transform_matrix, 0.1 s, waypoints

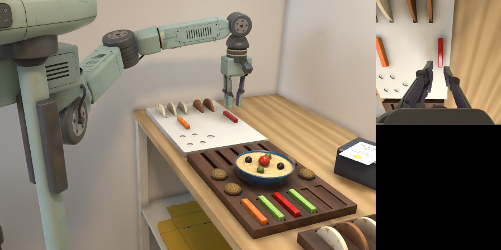R 828 -100 90, -1 0 -100, 86 -52 0, 24. Base. Camera -270 -729 517, 74 55 -38, 60 -80 2
matrix: 0.518 0.855 -0.006 0.828 0.855 -0.518 -0.003 -0.100 -0.006 -0.004 -1.000 0.090; gripper: 0.024
base: 0.000 0.000 0.000

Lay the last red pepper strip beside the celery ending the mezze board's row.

matrix: 0.524 0.852 0.001 0.845 0.852 -0.524 0.001 -0.082 0.001 0.000 -1.000 0.072
